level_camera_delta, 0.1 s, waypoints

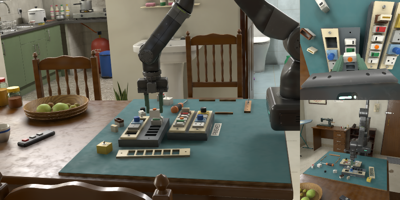R -14 471 1583, 0 100 1, 99 0 -12, 39. Base. Camera 573, -2 26 96, 100 7 0

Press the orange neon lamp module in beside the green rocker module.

R496505487499507500490 B500500500
